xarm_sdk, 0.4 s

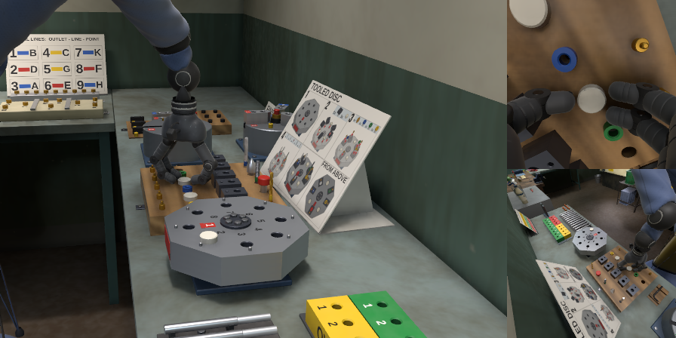R 528 -460 851, 0 0 -100, -53 85 0, 34, tips 0 -29 159, 15 27 160, -15 27 160. Camera -167 -1609 1356, 59 74 -33, 79 -61 3
arm.set_servo_cartesian([527.9, -460.2, 850.7, 179.8, -0.1, -148.1])
arm.set_gripper_position(190)
arm.move_thumb(0.0, -29.4, 158.7)
arm.move_index(15.2, 27.3, 160.4)
arm.move_middle(-15.2, 27.3, 160.2)

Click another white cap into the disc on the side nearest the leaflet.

arm.set_servo_cartesian([527.7, -460.4, 850.8, 179.8, -0.1, -148.1])
arm.set_gripper_position(116)
arm.move_thumb(0.0, -23.4, 158.7)
arm.move_index(15.2, 19.8, 160.4)
arm.move_middle(-15.2, 19.7, 160.2)
